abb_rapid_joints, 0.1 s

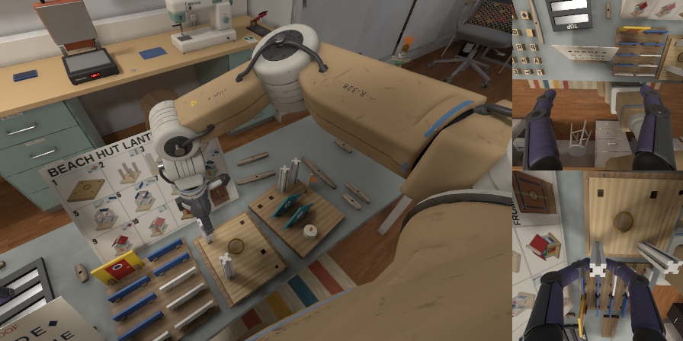R joints 90 9 -115 81 -65 2 -12, 408 -139 121, 2 -1 -100, -100 8 -2, 13, tips 0 -15 145, 0 15 146. L joints 121 31 -102 115 -83 25 -97, 345 223 344, 0 0 -100, 0 -100 0, 126, tips 0 75 146, 0 -74 147. Torso joints 606. Base. Head -38 48. Camera 78 -48 677, 52 -41 -75, -62 -79 0
T_ROB_R: MoveAbsJ [90.0,8.7,-115.1,81.1,-65.1,2.3,-12.3], vmax, fine, tool0;
T_ROB_R: g_MoveTo 13.4;
T_ROB_R: Set_thumb [0.0,-15.4,144.5];
T_ROB_R: Set_index [0.0,14.6,146.0];
T_ROB_L: MoveAbsJ [121.1,31.5,-101.5,115.3,-83.4,25.4,-97.3], vmax, fine, tool0;
T_ROB_L: g_MoveTo 126.1;
T_ROB_L: Set_thumb [0.0,74.5,146.0];
T_ROB_L: Set_index [0.0,-74.0,146.6];
Set_torso [605.6];
Set_base [0.0,0.0,0.0];
Set_head [-38.1,48.1];

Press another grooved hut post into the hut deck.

T_ROB_R: MoveAbsJ [90.0,9.0,-115.2,81.3,-64.9,2.1,-12.5], vmax, fine, tool0;
T_ROB_R: g_MoveTo 0.2;
T_ROB_R: Set_thumb [0.0,8.2,132.8];
T_ROB_R: Set_index [0.0,-21.3,125.9];
